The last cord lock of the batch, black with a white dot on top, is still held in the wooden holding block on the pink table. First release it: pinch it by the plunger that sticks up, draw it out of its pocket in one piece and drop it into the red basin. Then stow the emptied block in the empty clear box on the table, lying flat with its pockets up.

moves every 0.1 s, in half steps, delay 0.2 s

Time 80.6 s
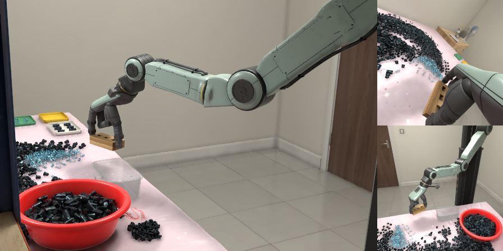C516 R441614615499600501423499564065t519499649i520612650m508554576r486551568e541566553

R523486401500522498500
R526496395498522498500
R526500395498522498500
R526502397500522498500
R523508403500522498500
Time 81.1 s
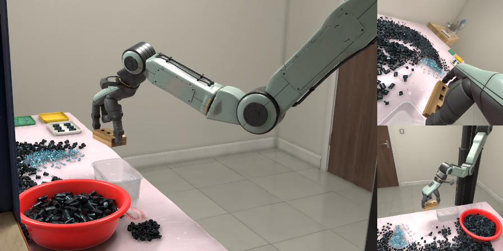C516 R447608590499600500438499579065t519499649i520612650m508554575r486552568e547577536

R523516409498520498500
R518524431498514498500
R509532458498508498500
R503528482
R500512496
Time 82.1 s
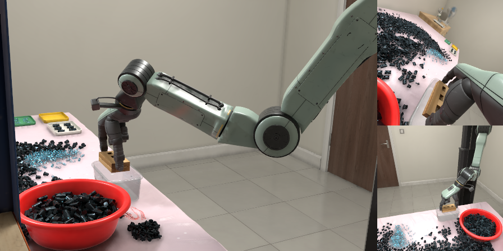C516 R453615565500600500453500588065t519499649i520612650m508554575r486552568e552582525

R500540500
R502540500
R500538500
R500538500
R500536500
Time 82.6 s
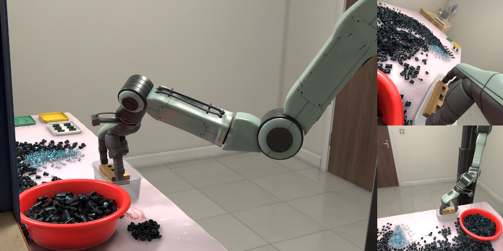C516 R453625565500600500453500588065t519499649i520612650m508554575r486552568e554583525

R500526500
R500516500
R502508500
hold
hold
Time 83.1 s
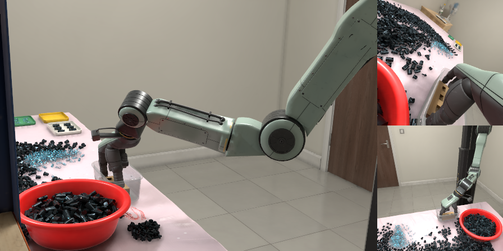C516 R453633565500600500453500588065t519499649i520612650m508554575r486552568e555584525

hold
hold
Rt501514501i500486501
Rt501505501i500495501
Rt500499500i500501500
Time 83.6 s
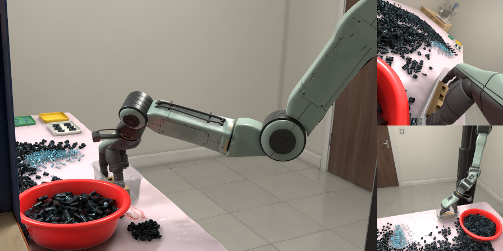C516 R453633565500600500453500588065t519499649i520612650m508554575r486552568e555584524

hold
hold
Rt500499500i500500501
Ri500501500
Rt500499500
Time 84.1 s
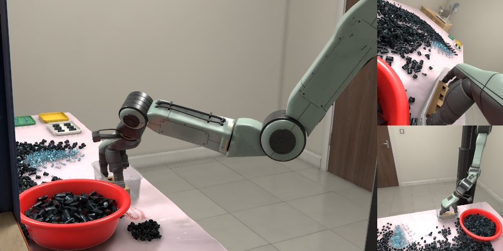C516 R453633565500600500453500588069t520497649i519614650m508554575r486552568e555584525

hold
hold
Ri500501500m500499505r500498504
Rt500499500i500502500m500499507r501497507
Ri500502500m500500507r501497508
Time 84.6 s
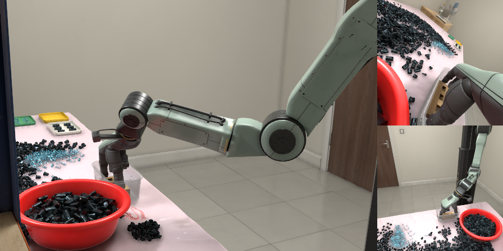C516 R453633565500600500453500588070t519495649i519615650m508554576r486552568e555584525

Rm500500507r500499506
R500492500m500499506r500500504
R500476500m500499505r500500503
R500464500
R500456500
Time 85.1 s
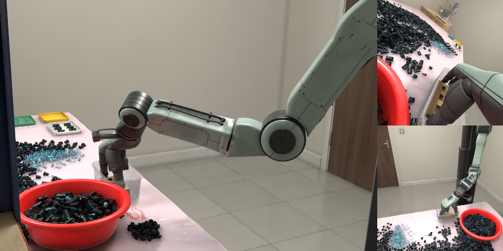C516 R453632565500600500453500588072t519494649i519618650m508553587r487549578e555584525

R500442500
R498424500
R502412498
R506404498
R514406496
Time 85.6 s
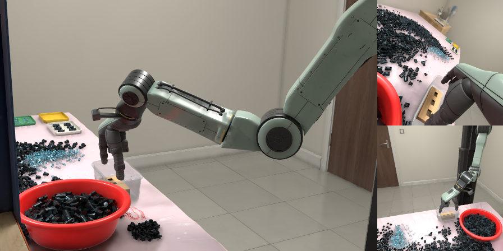C516 R453615565499600500453500588072t519494649i519618650m508553589r487548579e552582525

R524410495500502498500
R528422493
R526438493
R518460495
R508484498
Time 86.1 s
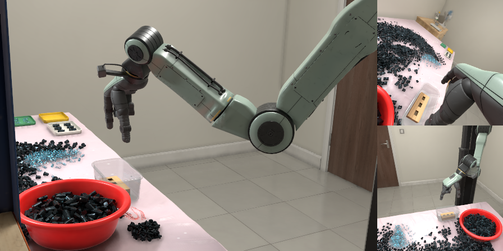C516 R459591564499600500454500589072t519494649i519618650m508553589r487548579e548579526

hold
hold
hold
hold
hold
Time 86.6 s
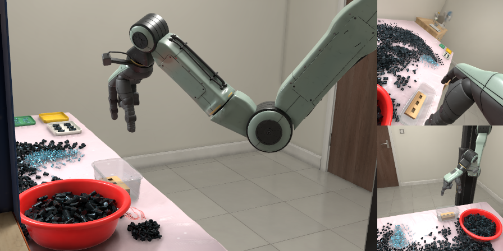C516 R460588564500600500454500589072t519494649i519618650m508553589r487548579e548579526

hold
hold
hold
hold
hold
hold
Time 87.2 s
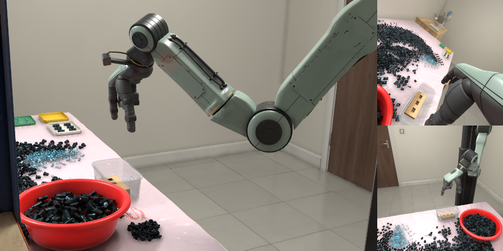C516 R460588564500600500454500589072t519494649i519618650m508553589r487548579e548579526

hold
hold
hold
hold
hold
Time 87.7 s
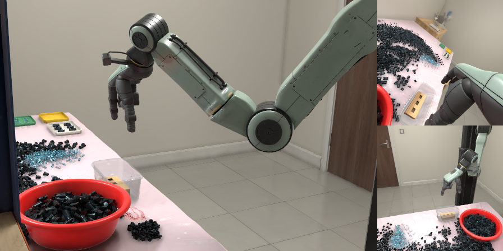C516 R460588564500600500454500589072t519494649i519618650m508553589r487548579e548579526

hold
hold
hold
hold
hold
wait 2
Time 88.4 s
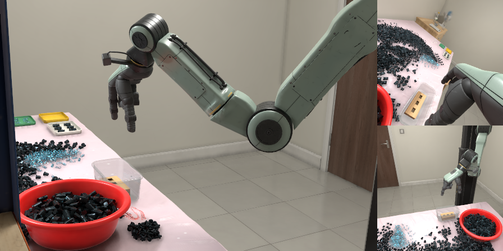C516 R460588564500600500454500589072t519494649i519618650m508553589r487548579e548579526

hold
hold
hold
hold
hold
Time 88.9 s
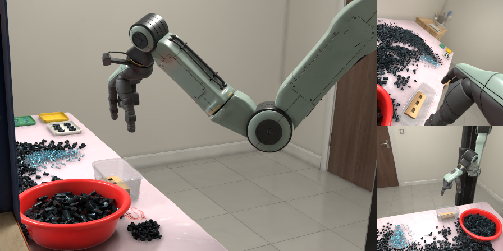C516 R460588564500600500454500589072t519494649i519618650m508553589r487548579e548579526

done
